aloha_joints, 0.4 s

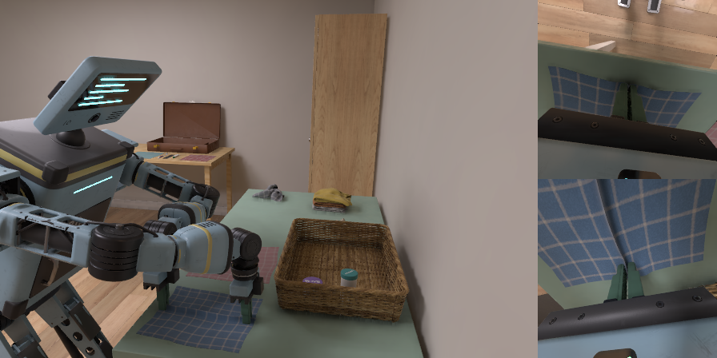R joints 106 8 -97 61 -96 78 -123, 602 -50 14, 5 -1 -100, 5 100 -1, 5. L joints 94 8 -89 106 69 -93 93, 363 -38 14, 0 0 -100, 7 100 0, 3. Torso joints 423. Base. Camera 816 -916 622, -18 95 -25, 98 19 1
[1.637, 0.147, -1.561, 1.843, 1.210, -1.621, 1.619, 0.03, 1.855, 0.148, -1.690, 1.063, -1.681, 1.355, -2.147, 0.04, 0.423, 0.000, 0.000, 0.000]

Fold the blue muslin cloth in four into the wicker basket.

[1.672, 0.146, -1.515, 1.873, 1.258, -1.666, 1.635, 0.00, 1.900, 0.178, -1.679, 1.140, -1.687, 1.375, -2.103, 0.00, 0.423, 0.000, 0.000, 0.000]
